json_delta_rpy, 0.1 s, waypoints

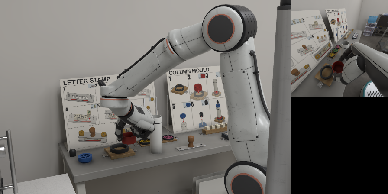R 621 -107 98, 55 -14 -82, -23 -97 0, 32, tips 21 29 176, 22 103 178, 9 63 94, -14 59 84, -31 57 76. Camera -251 672 515, 69 -69 -23, -71 -70 -2

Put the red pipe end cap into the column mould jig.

{"arm": {"position": {"x": 21.2, "y": -2.4, "z": -9.9}, "grip": 0.13, "thumb": {"thumb_x": -0.2, "thumb_y": 5.8, "thumb_z": -0.2}, "index": {"index_x": 0.1, "index_y": -4.8, "index_z": -0.6}, "middle": {"middle_x": 0.0, "middle_y": 0.0, "middle_z": -0.1}, "ring": {"ring_x": -0.5, "ring_y": -0.3, "ring_z": 0.5}, "little": {"little_x": 0.6, "little_y": 0.0, "little_z": 0.0}}}
